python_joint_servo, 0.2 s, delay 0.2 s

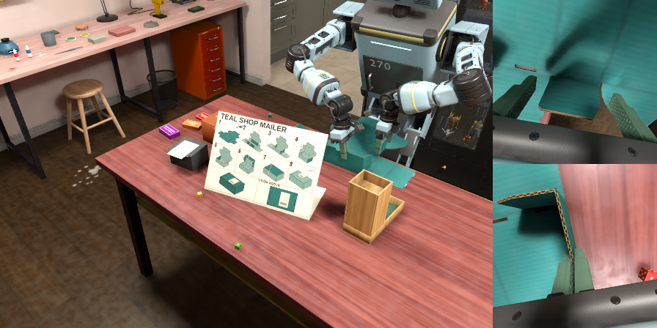R joints 108 12 -103 83 86 -62 -20, 516 25 60, 4 22 -98, 100 2 4, 2. L joints 118 25 -123 128 71 -64 18, 328 102 40, 1 0 -100, -100 -2 -1, 100. Torso joints 413. Base. Camera 1798 626 1006, -62 -53 -58, -64 77 -3
right.servo_j([1.893, 0.210, -1.795, 1.445, 1.503, -1.086, -0.342])
right.gripper.move(0.002)
left.servo_j([2.066, 0.441, -2.143, 2.226, 1.231, -1.118, 0.309])
left.gripper.move(0.100)
torso.move(0.413)
base.move(0.000, 0.000, 0.000)

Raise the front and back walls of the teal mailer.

right.servo_j([1.891, 0.207, -1.801, 1.443, 1.487, -1.077, -0.337])
right.gripper.move(0.000)
left.servo_j([2.060, 0.439, -2.144, 2.205, 1.235, -1.112, 0.292])
